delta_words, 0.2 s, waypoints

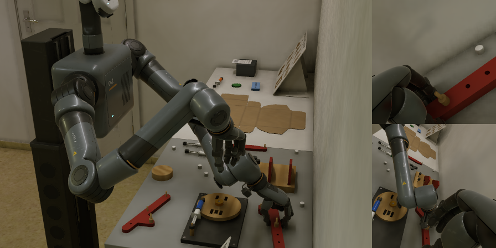R 96 606 1104, 0 100 0, 56 0 83, 30, tips 17 23 123, 26 70 125, 6 70 124, -13 40 67. L 269 890 1234, 1 100 0, -100 1 5, 24, tips 16 -27 123, 25 -67 125, 6 -68 124, -13 -41 61. Base. Camera 907, -1 41 91, 100 1 0

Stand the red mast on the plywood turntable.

R right 0t500500500i500500500r500500500 L up 2 close 15t505465485i498520493m500517492r500499497 B500500500
